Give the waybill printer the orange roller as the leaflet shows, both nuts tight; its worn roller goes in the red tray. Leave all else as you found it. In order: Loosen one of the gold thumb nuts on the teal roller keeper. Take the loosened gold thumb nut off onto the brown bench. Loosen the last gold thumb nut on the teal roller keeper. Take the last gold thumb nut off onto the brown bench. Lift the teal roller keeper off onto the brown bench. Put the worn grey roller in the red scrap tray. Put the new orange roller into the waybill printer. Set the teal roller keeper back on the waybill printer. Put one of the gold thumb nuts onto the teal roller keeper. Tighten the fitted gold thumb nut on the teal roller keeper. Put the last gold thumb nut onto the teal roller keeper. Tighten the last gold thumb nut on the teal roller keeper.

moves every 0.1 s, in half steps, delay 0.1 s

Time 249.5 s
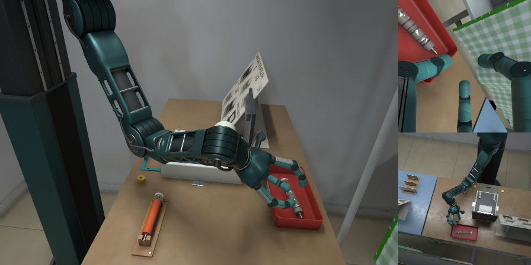C530 R556611378587548491525441423042t500471653i526515653m475515653e464596412

R453500486397450499500
R453502488397452501500
R453502488395454503500
R455500488395454505500
R457502489396452513500
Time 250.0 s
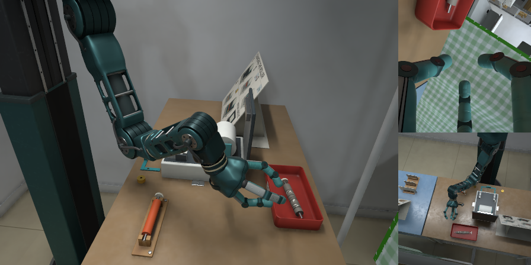C530 R545611374591540491540409502042t500471653i526515653m475515653e457602419

R461504487398452525500
R467506488402448540500
R471510488409444551500
R477516489420440558500
R481520490430438562500
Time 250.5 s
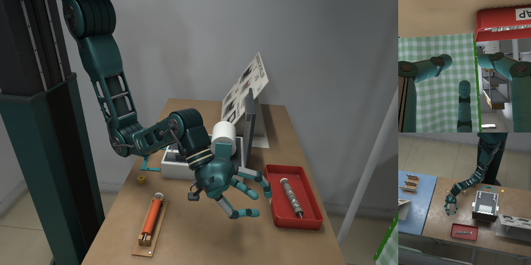C530 R535612371582556493535460585042t500471653i526515653m475515653e450606427

R485522490437434554500
R485522490442430545500
R485520490453436534500
R487518492466446528500
R493510495482468518500
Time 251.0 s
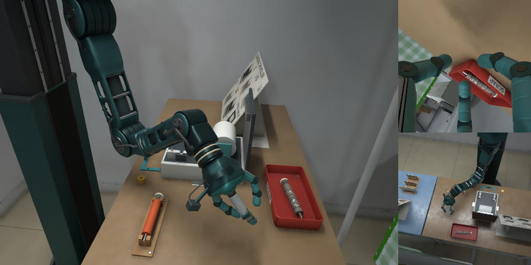C530 R530618368555583493484519597041t500471653i526515653m475515653e452606426

R496504498491486507500
R500500500498498500500
hold
hold
hold
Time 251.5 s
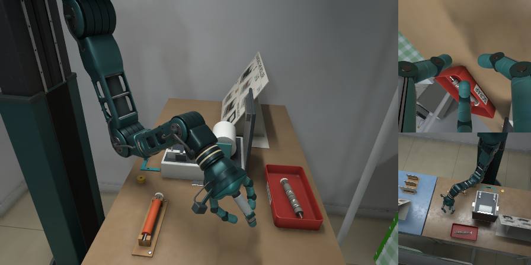C530 R529620368549587493468525592041t500471653i526515653m475515653e451606426

B494500500
B483500501
B469500501
B456500502
B446500502
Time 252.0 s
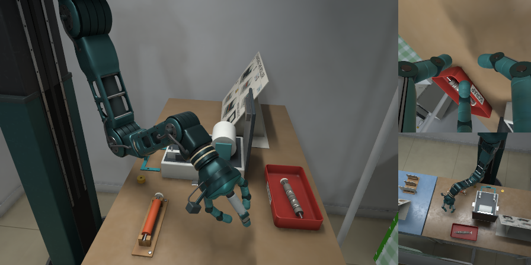C530 R522620369549587493468525592041t500471653i526515653m475515653e441606428

R494498501 B439500503
B435500503
B433500503
B435500503
B439500502
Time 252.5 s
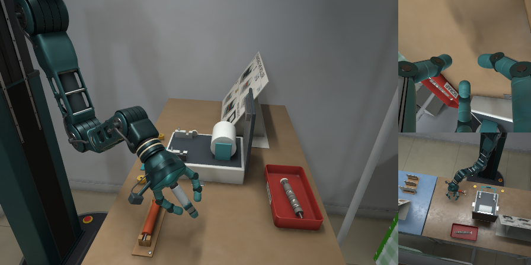C530 R493620374549587494468525591041t500471653i526515653m475515653e415606432

B448500502
B458500502
B471500501
B484500501
hold
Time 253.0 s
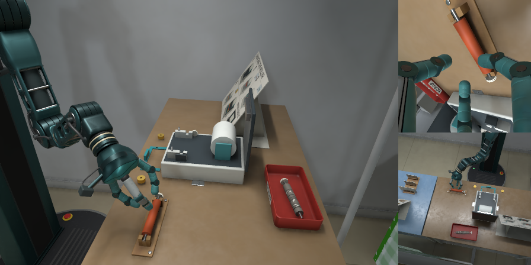C530 R469620379550586494467525591041t500471653i526515653m475515653e390606436

hold
hold
hold
hold
R504522501
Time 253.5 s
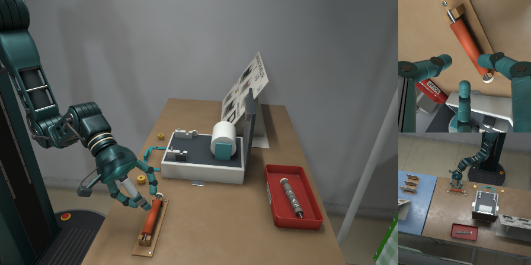C530 R468620379549587494467525591041t500471653i526515653m475515653e389606436

R512546500
R520558499500498500500
R525550497
R520536499
R512522500
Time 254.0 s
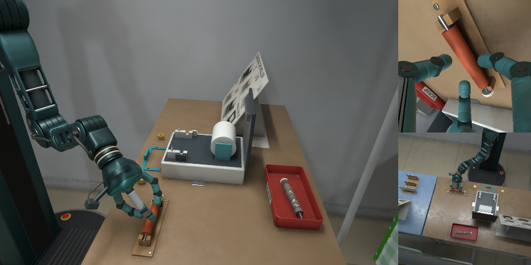C530 R472630378550587495466525591041t500471653i526515653m475515653e389606437

R506510501
R502504500
hold
hold
Rt500506500i495497500m505497500
Rt500511500i490494500m510494500
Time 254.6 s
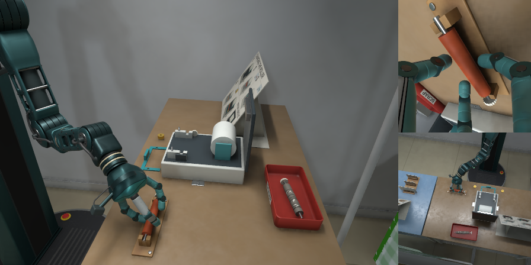C530 R473633378550587494466525591041t500471653i526515653m475515653e389606437

Rt500503499i496498499m504498499
Rt500507497i491495496m509495496
Rt500509495i486492492m513493493
Rt500508497i488493494m510494495
Rt500506498i488493495
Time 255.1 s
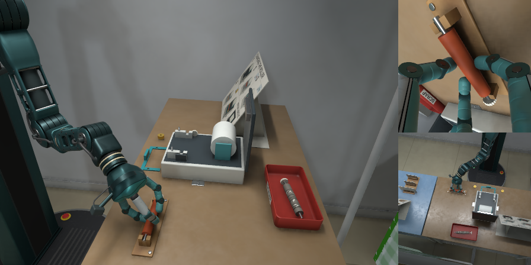C530 R473633378550587494466525591025t500480651i521512652m483510651e389606437

hold
R500496500
R500488500
R500486500
hold
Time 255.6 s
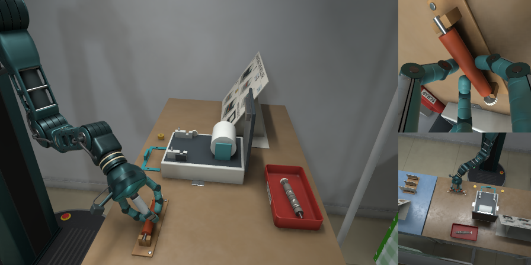C530 R473632378550587494466525591022t500483650i522512653m486508650e389606437

R500496500
Rt500505498i485492493m507496497
Rt500506497i484491492m509495496
Rt500507497i482490491m510494495
R500498500
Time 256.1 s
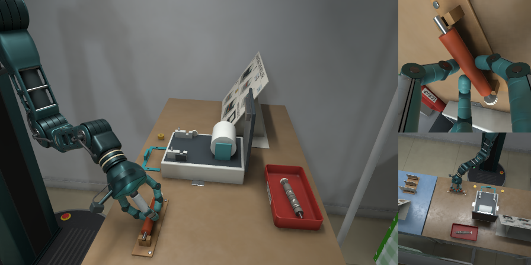C530 R473631378550587494466525591021t500484650i522513653m487507649e390606437

R500494500
R500484500e500484500
R500472500e500470500
R500460500e500458500
R498454500e500456500
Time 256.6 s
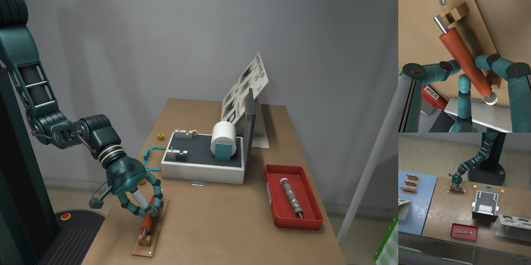C530 R474627378550587494466525591019t500485650i522513653m488507649e390603437

R500444500e502454498
R500446500e502456498
R500450500e502456498
R500454500e500456500
R500458500e500456500
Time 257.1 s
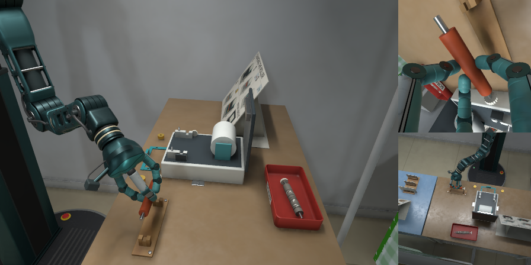C530 R473613378550587494466525591019t500485650i522513653m488507649e390589436

R500458500e500456500
R500456502e500456500
R500456500e500456500
R500456500e500456500
R498456500e500456500
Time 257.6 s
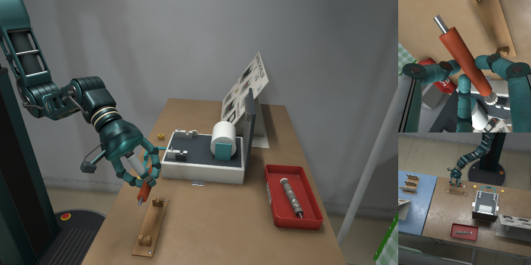C530 R474603378550587494466525591019t500485650i522513653m488507649e390580436

R500454500e500456500
R500456500e500456500
R500454500e500456500
R500458500e500456500
R500456500e500456500
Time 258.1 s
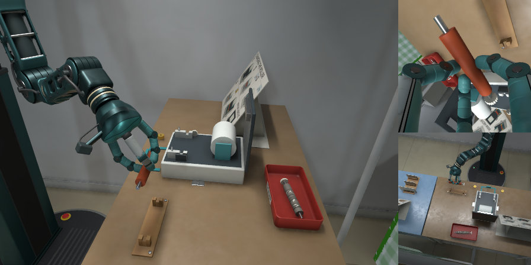C530 R473591378550587494466525591019t500485650i522513653m488507649e390569436

R500456500e500456500
R500456502e500456502
R500462502e498456502
R500474500e496462503
R498486500e498478502
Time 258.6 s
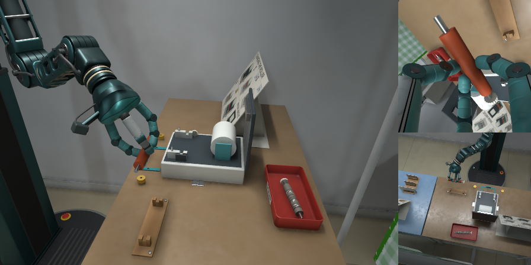C530 R474580378550586494466525591019t500485650i522513653m488507649e390556437

hold
hold
hold
hold
R505508525499500494500
R512518552500500486500
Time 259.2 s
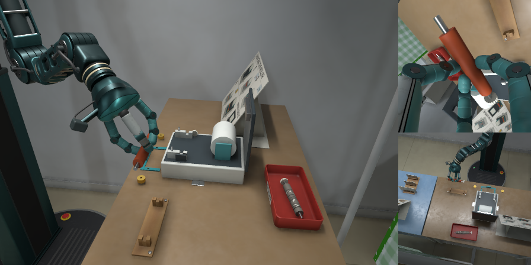C530 R473580378550587494466525591019t500485650i522513653m488507649e390555437

R518532581499500480500
R522536596497500477500
R523540606497500477500
R523540606499500480500
R525540604500500486500
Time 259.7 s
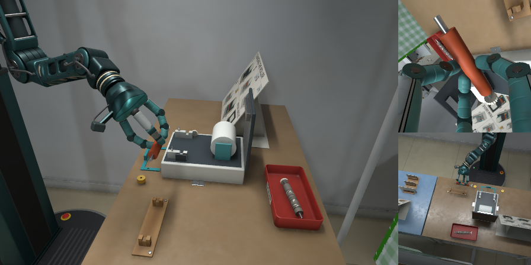C530 R479588401564576492472533590019t500485649i522513653m488507649e377559450

R527540604499500490500
R527538602500500498500
R527538604501500504500
R529536602502500512500
R529536602504500517500
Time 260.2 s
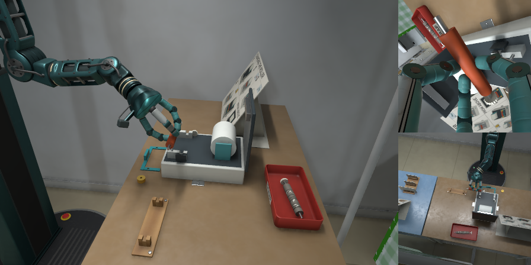C530 R485598425567574492473534590019t500485649i522513653m488507649e376559453

R530538601503500521500
R528542594503500523500
R520550565503500521500
R510554534504500519500
R501538508
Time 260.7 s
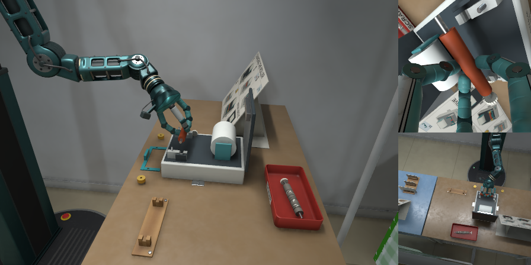C530 R492611449553585493468527591019t500485649i522513653m488507649e392556458

hold
hold
hold
R500500500
R500504500502498500500
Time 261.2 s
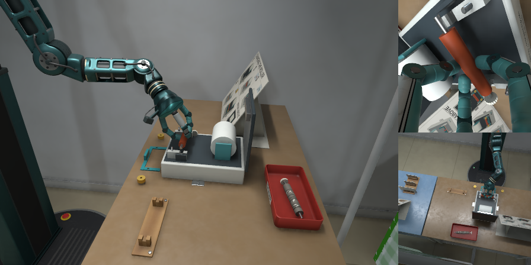C530 R492614449550586494467525591019t500485649i522513653m488507649e393556458

R498508500
R496512499502500500500
R498512500
R500510500
R500510500
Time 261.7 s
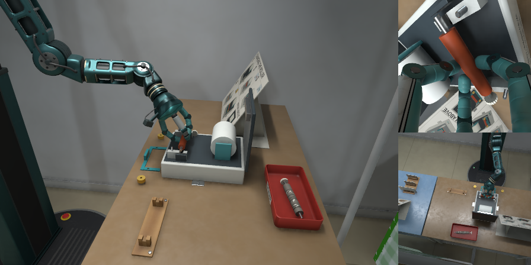C530 R491616449550587495467524591019t500485649i522513653m488507649e393556458

R500510500
R500510500
R500510500
R500510500
R500508500
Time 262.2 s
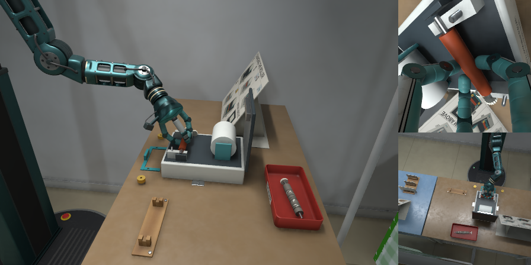C530 R491619449550587495467524591019t500485649i522513653m488507649e394555458

hold
hold
hold
Rt500503498i484491492m506497496
Rt500496501i492496496m498501500
Rt500488503i501500499m490506503
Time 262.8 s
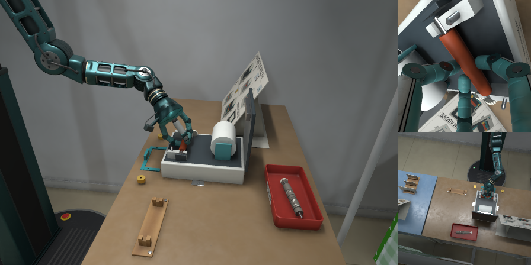C530 R491620449550586495467524591019t500485649i522513653m488507649e394555458

Rt500487503i503502500m487507504
Rt500487502m487507503
Rt500494501
Rt500499500m497501500
hold
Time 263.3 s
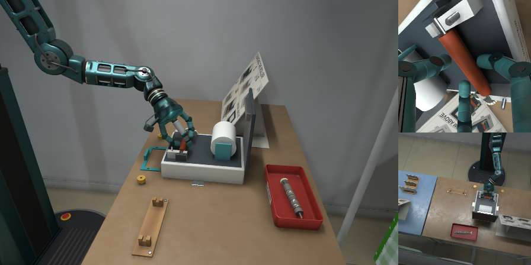C530 R491620449550586495467524591043t500470653i525514653m474515652e394555458

Rm501499500
R500498500
R492486501
R478468501
R453458504501500506500
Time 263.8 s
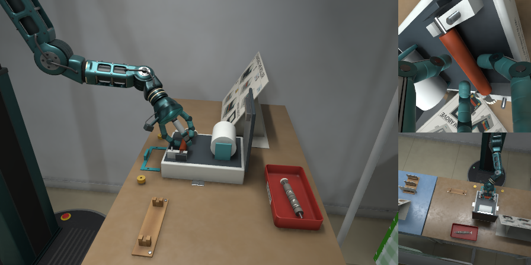C530 R491619449550586495467524591041t500471652i525514653m475515652e393556458

R424458509502500514500
R402472512503498527500
R392488513504498535500
R402520512505500543500
R422554508504500551500
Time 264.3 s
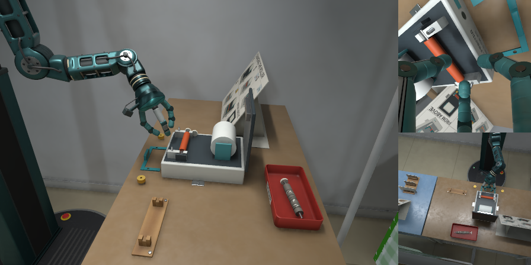C530 R468611452533594498463515592041t500471652i525514653m475515652e378559456

R453576506504500549500
R479578503503498541500
R494556501503500527500
R500526500
hold
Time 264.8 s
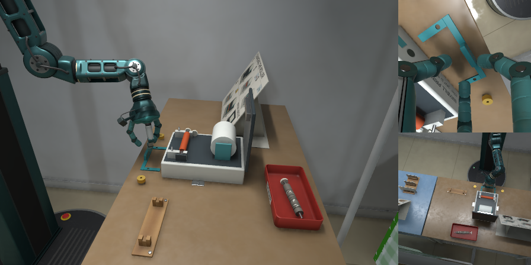C530 R459627453500600500460500592041t500471652i525514653m475515652e388557457

R498498500
hold
Ri499500500
R502512500500498500500i498499500m501499500
R502528500t500504499i494496498m506497498
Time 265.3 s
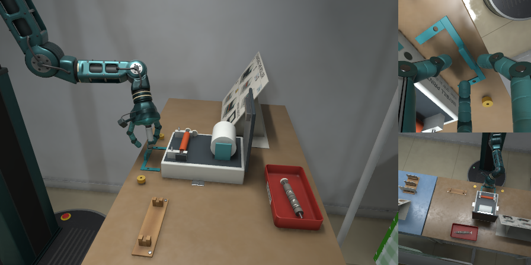C530 R458627453500600500460500592041t500471652i525514653m475515652e388557457

R500536500500498500500t500502500i498499500m502499500
R500534502500498500500t500503499i496498499m504498499
R500526502500498500500t500507498i491495497m509495497
R500520500t500501500i499499500m501499500
R500512500t500505499i494496498m506497498
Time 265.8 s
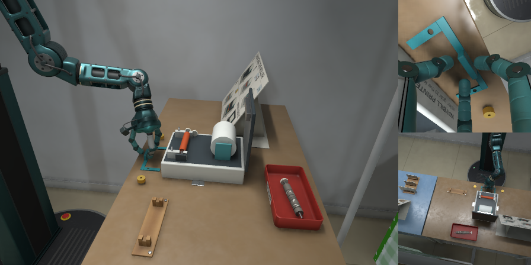C530 R459635453500600500458500591026t500477651i517510651m482510650e390557458

R500506500t500497502i506503502m495503502
hold
hold
Rt500502500i498499501m501499501
Rt500505500
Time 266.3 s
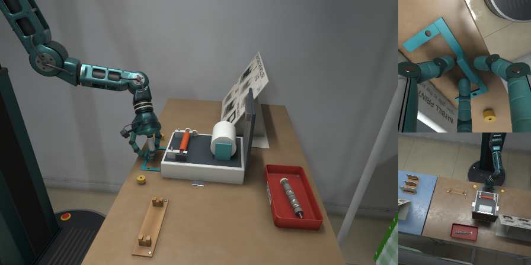C530 R459637453500600500458500591033t500475653i521512652m479512652e390557458

Rt500505500m504498500
Rt500505500i495497500m504498500
Rt500505500i495497500m504498500
Rt500505500m504498500
Rt500505500i495497500m504498500
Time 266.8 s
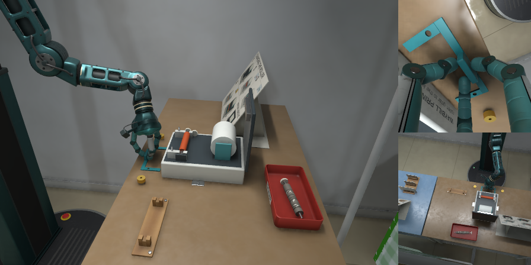C530 R459637453500600500458500591021t500482652i516509653m483510652e390557458

Rt500501500i499499500m504498500
Rt500499500m504497500
Rm505497500
Rt500503499i496498498m502499499
Rt500507497i490494495m507496495
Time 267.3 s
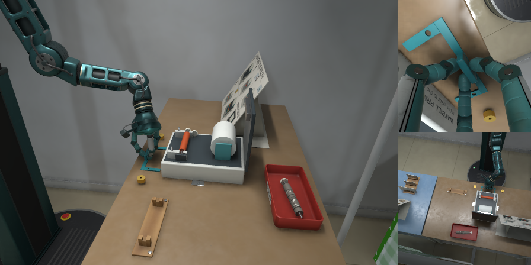C530 R459637453500600500458500591015t500483653i515508653m487507653e390557458

Rt500511495i485492492m511494492
Rt500511495i484491491m513493492
R502496500
R500478500
R500456500
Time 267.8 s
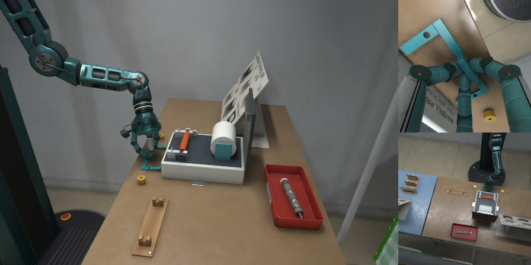C530 R459636453500600500458500591007t500490650i514508653m492505650e390557458

R500428500
R504406501
R514396498
R531404496499500504500
R565434492499502506500
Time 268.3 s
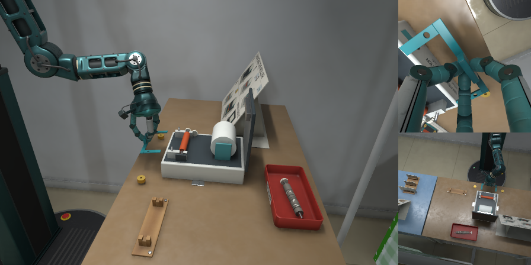C530 R460615453500600500458500591007t500491650i514508653m492505650e389557458

R592470489501502508500
R590500489501502508500
R568510490501502506500
R535508494
R510500497500500500500
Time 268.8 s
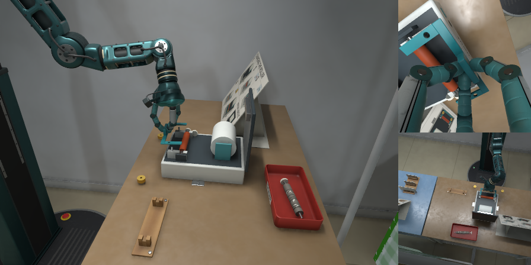C530 R478610451494600501460497591007t500491650i515508653m492505650e409549459

hold
hold
R500502502
R502506500501504506500
R502508500501506510500
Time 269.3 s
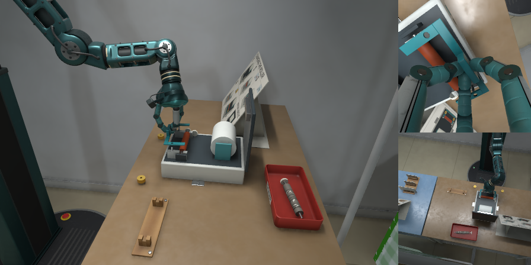C530 R479611451494600501460497592007t500491650i515508653m492505650e411548459

R502508500
R498510500
R498510500
R500512500
R500512500
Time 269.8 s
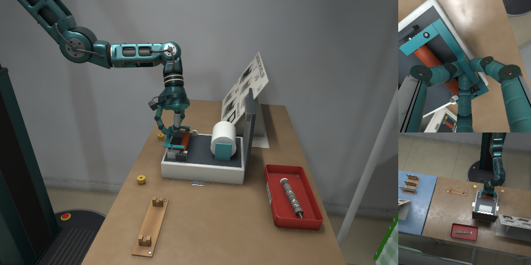C530 R479613451490599501462495593007t500491650i515508653m492505650e414546459

R500512500
R500512500
R500512500
hold
hold
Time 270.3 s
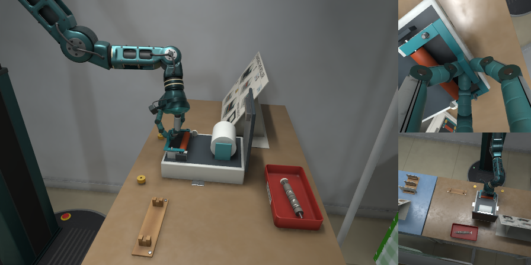C530 R479616451489599501462495592007t500491650i515508653m492505650e414546459

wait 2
Rt500503498i486492492m506497496
Rt500495500i495497496m497502500
Rt500486502i505503499m488507502
Rt500484502i508504499m486508503
Rt500485502i509505500m486508503
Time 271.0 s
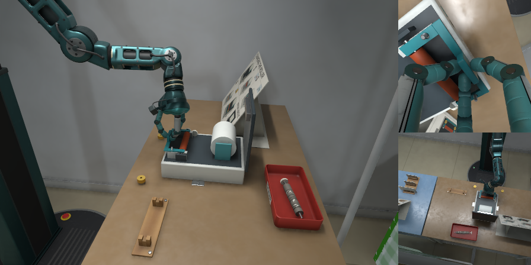C530 R479616451489599501462495592018t500482651i516509652m487508650e414546459

Rt500494501i505503501m493504502
Rt500499500
hold
R500498500m501500500
hold
R498486498
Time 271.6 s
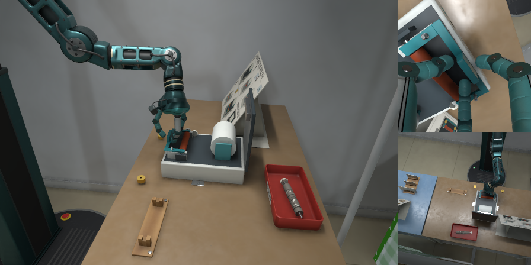C530 R479616451490599501462495592036t500474652i523513653m477513653e414546459

R497468496502498500500
R487460476504486499500
R468466448505466495500
R451482421507450493500
R445494408507444493500
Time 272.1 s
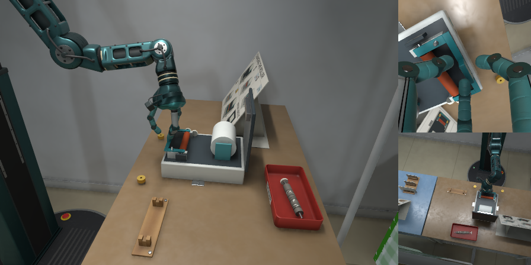C530 R475609444491600502448493585036t500474652i523513653m477513653e407550456

R443510406505444493500
R444528414503448494500
R448554433501462496500
R457578456500480498500
R469586476
